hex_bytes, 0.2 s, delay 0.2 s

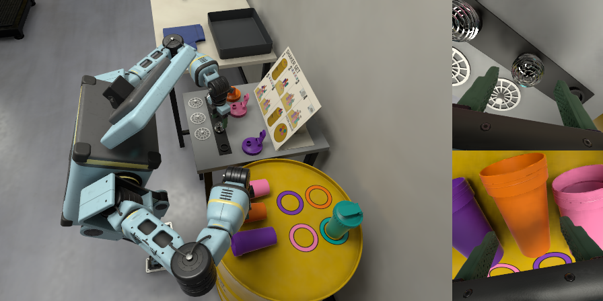R 70 972 467, 14 99 3, -18 0 98, 80. L -25 1001 918, 1 100 -1, 61 -1 -80, 72. Base. Camera 1078, 1 80 60, 100 -1 0

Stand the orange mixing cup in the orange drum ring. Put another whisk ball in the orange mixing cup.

7FE7FD8CB80080080045A7F680986E800800800584800800800
